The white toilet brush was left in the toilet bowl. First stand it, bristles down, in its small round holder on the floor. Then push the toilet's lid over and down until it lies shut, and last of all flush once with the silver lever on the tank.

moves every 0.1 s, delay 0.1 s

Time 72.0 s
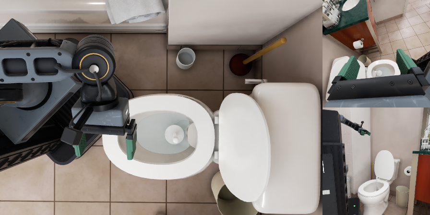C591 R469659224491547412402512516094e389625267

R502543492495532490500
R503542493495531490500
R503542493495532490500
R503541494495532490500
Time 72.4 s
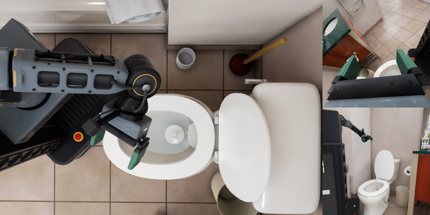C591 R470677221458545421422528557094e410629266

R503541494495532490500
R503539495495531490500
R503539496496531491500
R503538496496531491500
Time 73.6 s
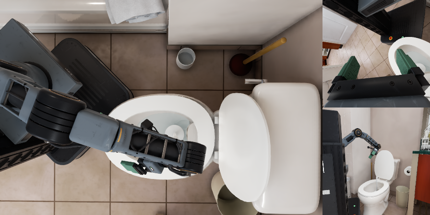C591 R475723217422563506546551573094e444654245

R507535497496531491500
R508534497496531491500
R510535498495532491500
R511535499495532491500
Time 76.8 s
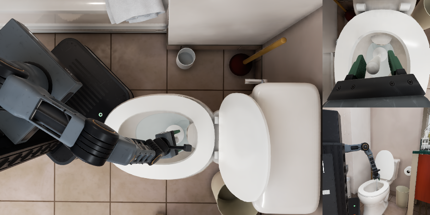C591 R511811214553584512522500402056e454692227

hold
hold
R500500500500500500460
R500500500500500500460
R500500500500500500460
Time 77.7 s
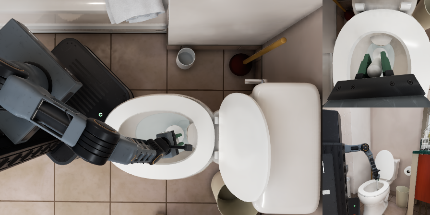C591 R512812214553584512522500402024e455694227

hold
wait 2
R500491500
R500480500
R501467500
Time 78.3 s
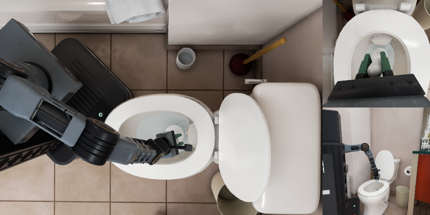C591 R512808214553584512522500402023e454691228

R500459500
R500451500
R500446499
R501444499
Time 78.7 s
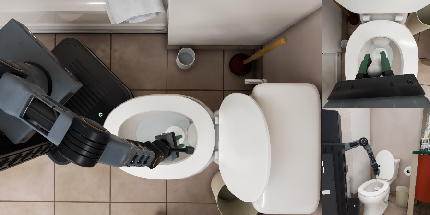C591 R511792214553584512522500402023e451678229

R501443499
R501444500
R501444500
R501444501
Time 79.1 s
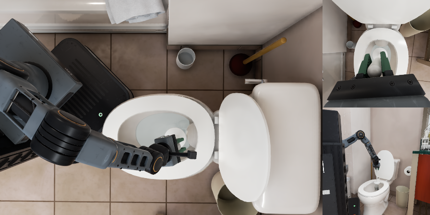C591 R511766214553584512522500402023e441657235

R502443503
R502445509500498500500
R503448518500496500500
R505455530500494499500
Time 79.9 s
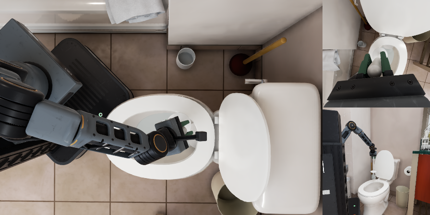C591 R515731237550584520537500407023e427638252

R506501556500489500500
R506509555500489500500
R506516553501489500500
R505523550501489500500
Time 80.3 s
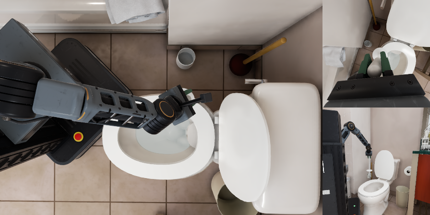C591 R518733258547584526549500413023e429638257

R505529546500490500500
R505537541500491500500
R504542536500493500500
R503545529500494500500
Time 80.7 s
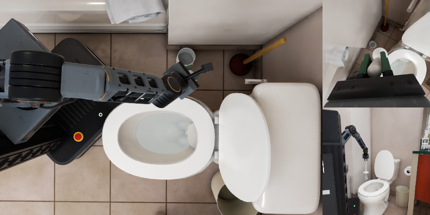C591 R521749278543584534562500422023e441647265

R502548526500494500500
R502551524500494500500
R502551523500495500500
R502550523500495500500
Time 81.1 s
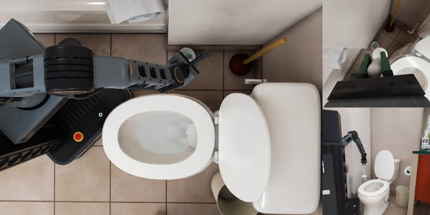C591 R522767288540584537568499426023e450656268

R502549522500495501500
R502543519500495501500
R501537517500496500500
R501527512
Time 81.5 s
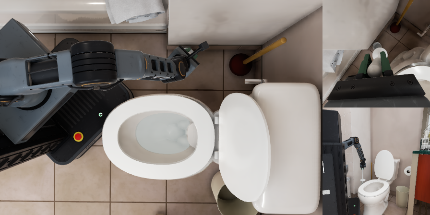C591 R523788298537584540573500432023e460675275

R501518508500498500500
R501509503
hold
hold
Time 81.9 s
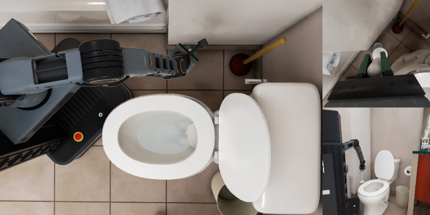C591 R523793300536584540575500433023e461680276

hold
R502505505500502500500
R504510510500504500500
R506516515500505500500
R507518518500506500500
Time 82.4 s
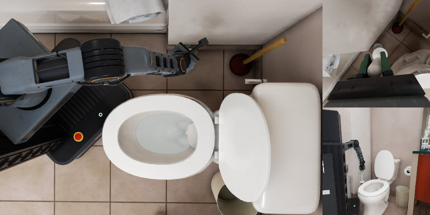C591 R524796302537584540573500431023e462682277

R508523521500507500500
R509525522499508500500
R508527519499507500500
R506526514500505499500
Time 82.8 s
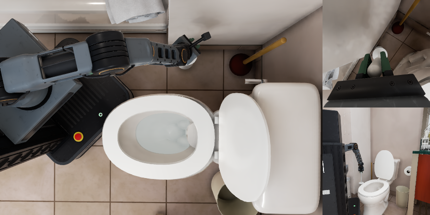C591 R528805310541584535566500425023e463692284

R503527507
R501527503500501500500
R500527501
R500527500
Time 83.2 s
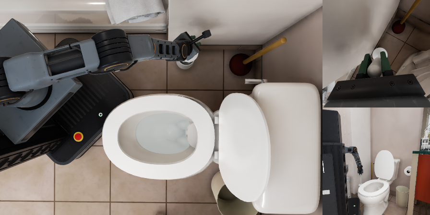C591 R530818315543584533562499422023e463707287

R499527499
R499527499
R500528500
R500528500
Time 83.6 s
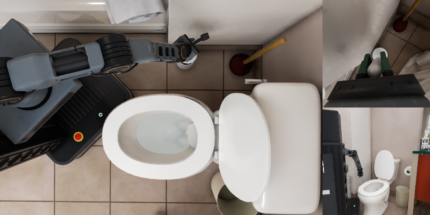C591 R530830314543584533562499422023e461720287

R500527500
R500526500
R500523500
R499518499
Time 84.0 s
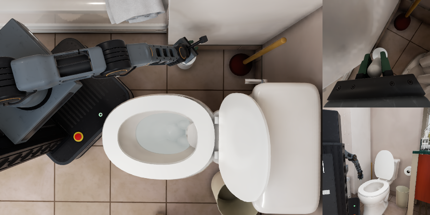C591 R530841315543584533562499422023e457735286

R500512499
R500508500
R500504500
hold
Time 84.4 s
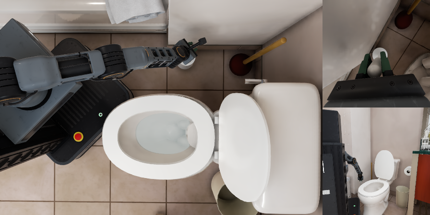C591 R530846314543584533562499422023e454740285

hold
R500500500
hold
hold
hold
R500500500500500500527
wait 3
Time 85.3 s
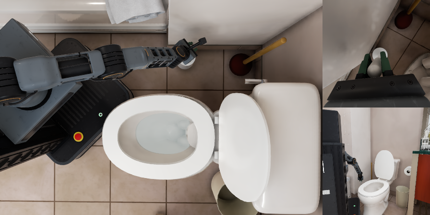C591 R530846314543584533562499422025e454740285

hold
hold
hold
hold
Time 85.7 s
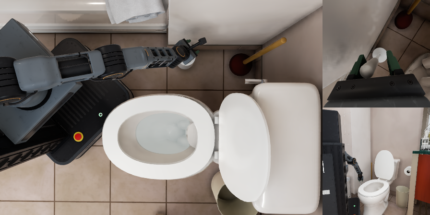C591 R530846314543584533562499422050e454740285

hold
R498494499
R496486497
R494474494
R491466492500500500540
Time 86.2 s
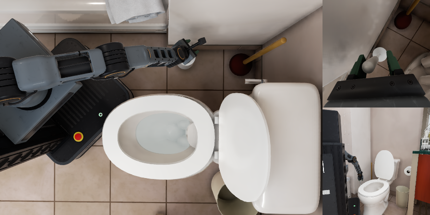C591 R528841313543584533562499421050e459730285

R489458489499499499540
R487452485498498499540
R488448481496495497540
R489448479495492496538
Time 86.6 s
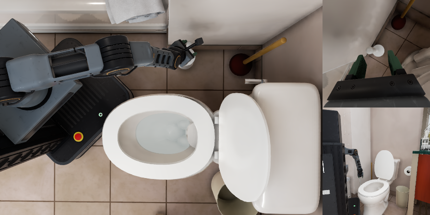C591 R524824308544584532563497423060e463711285

R491450477494491495500
R492449476493491494500
R491450476493490494500
R491450476493490495500
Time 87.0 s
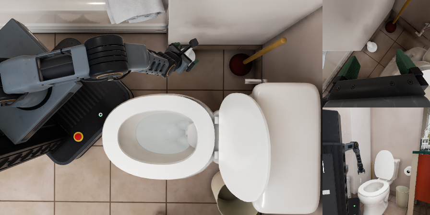C591 R520803298547583530572484432093e463687280

R492449475494490495500
R492449476494490494500
R492450476493490494500
R492449476493490494500
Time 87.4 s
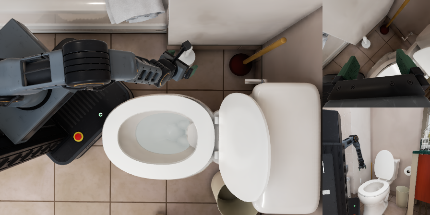C591 R515779287550582528579470447094e453662271

R494450475493491494500
R496451474493491494500
R500451471492492495500
R504452470492492495500
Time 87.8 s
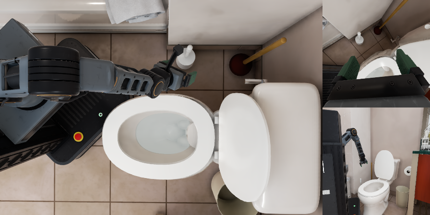C591 R513760277553581527582460459094e444650267

R509454468492493495500
R513456466492494495500
R517459465492495495500
R522460465492496495500
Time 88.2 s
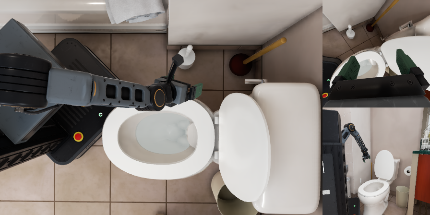C591 R517741264556580522582450473094e433640261

R526464464492497495500
R529468463491498495500
R533471463491499496500
R536473464492500496500
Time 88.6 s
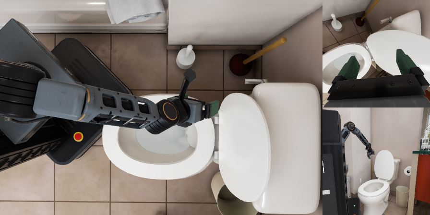C591 R529725246561578514579441484094e431639256

R536475464492500496500
R537476463492501496500
R538476463492501496500
R538477464492501496500
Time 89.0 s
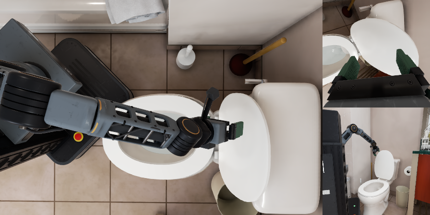C591 R545714230565576505576435490094e437645252

R536480467493501496500
R533486472494500496500
R530496479495500497500
R526506487497500498500
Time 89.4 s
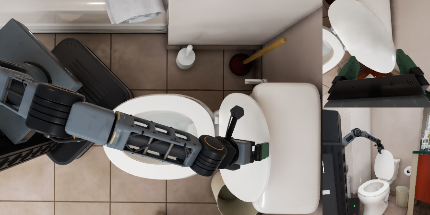C591 R558708218569573498573431496094e446656247

R522514494
R519519498
R516519500
R513516501
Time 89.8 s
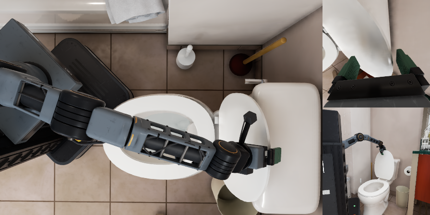C591 R566714216569572497572431497094e452665245

R508509501
hold
R501500500
hold
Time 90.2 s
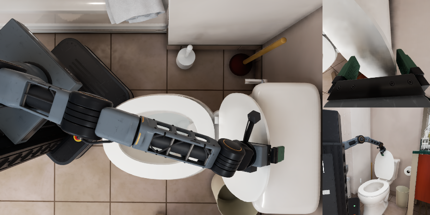C591 R569717216569572497572431497094e455671245

hold
R490498501500500501500
R480497501500499503488
R469493501500498504500
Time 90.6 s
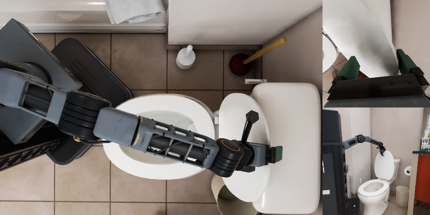C591 R566717216568573497573432497094e454669245

R463493500500498506471
R457492500500497507500
R456495499500497508468
R455497499500497507500
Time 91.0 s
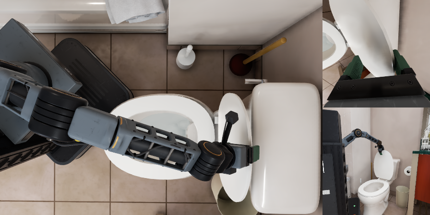C591 R548714216561579500579439500066e442651246

R454500499500497505500
R451503499500497502500
R447506498500496501500
R445509499500496501500
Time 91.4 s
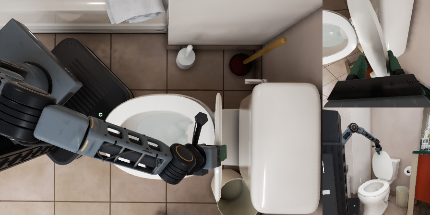C591 R530714216558581502581442503052e432642247

R445512499500497501500
R446515499500497500500
R447519499500496500500
R448523500500496500500
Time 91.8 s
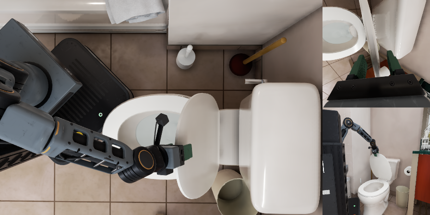C591 R504721217557582505581442508052e416633250

R451526500500497500500
R452530500500497500500
R455532500500497500500
R457536499500497499500
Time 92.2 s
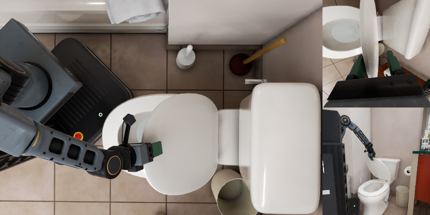C591 R486732217557581508581442511052e411631250

R459538499500497499500
R461541499500497499500
R463542499500498498500
R465544499501498498500
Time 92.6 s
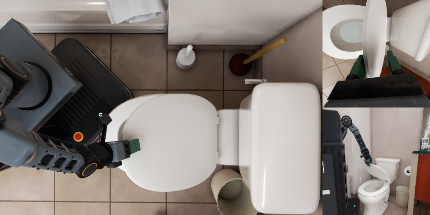C591 R466751217559580511579440514052e413635239

R468545498500498498500
R470547498500498498500
R472548499500498498500
R474549499500498498500
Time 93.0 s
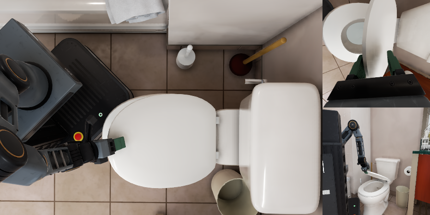C591 R453771217561578513577438515053e417648220

R476550499500498497500
R479551499500499497500
R481551499500499498500
R484549500500499498500
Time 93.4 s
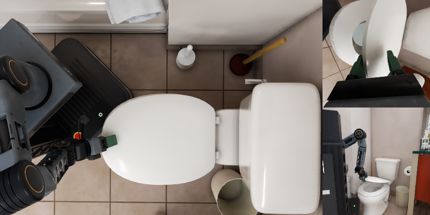C591 R444792217564575515573434517053e416671201

R488545500500499498500
R491540500500500498500
R494534499501500498500
R496526500
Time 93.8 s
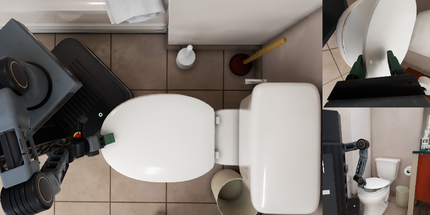C591 R440808217567573515571432517053e414687194

R497522500500500499500
R498519500
R498517500
R496512499500500500500
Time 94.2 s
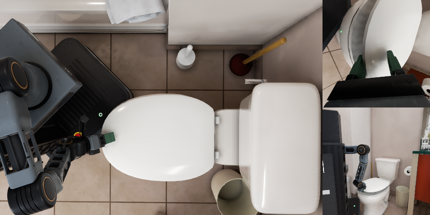C591 R439819217568572516570430516053e411701192

R495508499
R494504499
R494502498
R493501498
